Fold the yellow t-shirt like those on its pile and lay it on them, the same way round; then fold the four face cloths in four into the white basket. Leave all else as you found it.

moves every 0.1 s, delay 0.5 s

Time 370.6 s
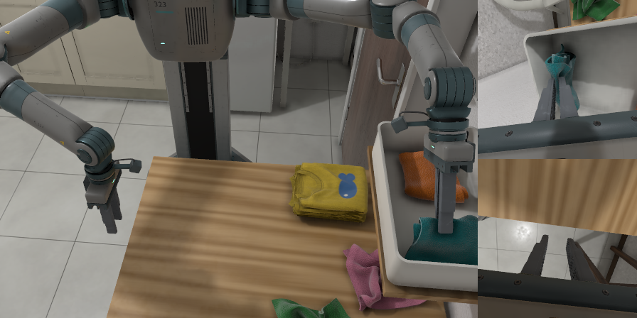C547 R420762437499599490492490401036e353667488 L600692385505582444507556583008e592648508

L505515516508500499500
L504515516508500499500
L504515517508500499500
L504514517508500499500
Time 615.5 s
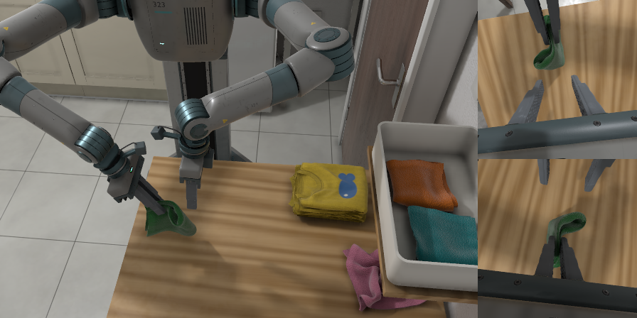C547 R451756446546589497492501400011e354662488 L473742444490600501508500600056e555659482

R500490501501499520500e551483493 L495501501502500520500
R500490501501499519500e549487494 L495501501501500519500
R500492501501499514500 L497500501501500514500
hold
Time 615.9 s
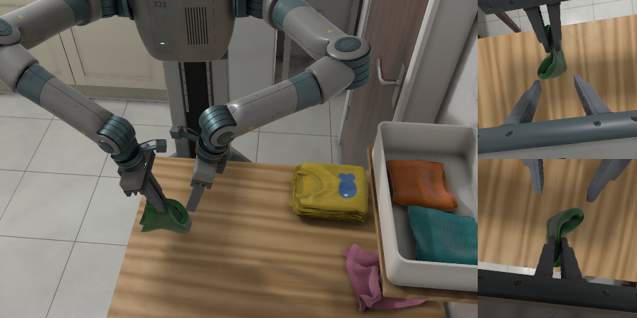C547 R452753445525597498492500400011e367652485 L472742444469595503508500600066e566667485

hold
hold
hold
hold
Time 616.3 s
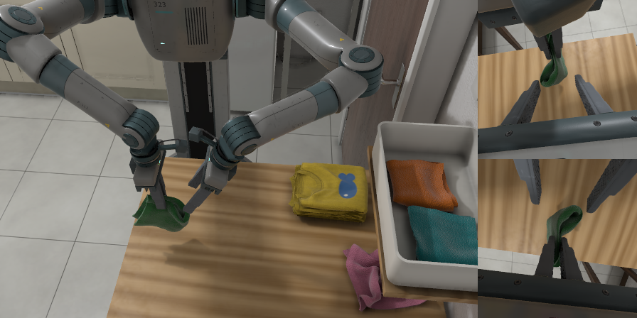C547 R452751446504600500492500400011e383645483 L471743444449586504508500600070e575677489

hold
hold
R499500501 L498499501
hold
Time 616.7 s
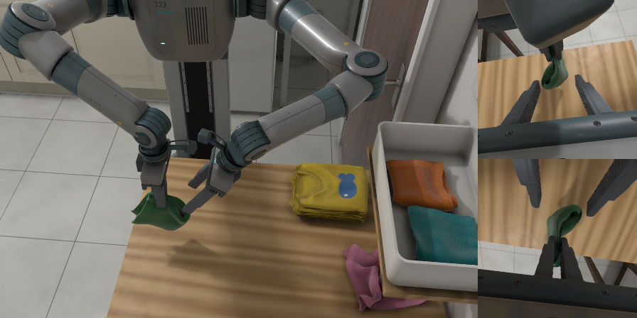C547 R452749446497600501492500400011e388643483 L470743444443582505508500600070e577680491

hold
hold
L499499502
hold
